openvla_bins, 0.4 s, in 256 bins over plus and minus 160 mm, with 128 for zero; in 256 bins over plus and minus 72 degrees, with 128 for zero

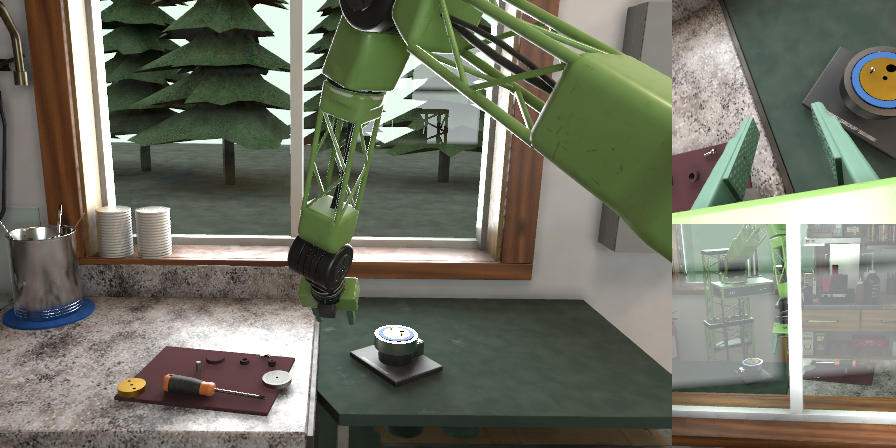R 0 198 1181, 11 57 81, 98 5 -17, 56. Base. Camera 581, 1 -97 -24

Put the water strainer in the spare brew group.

54 131 118 128 119 126 127 128 128 128
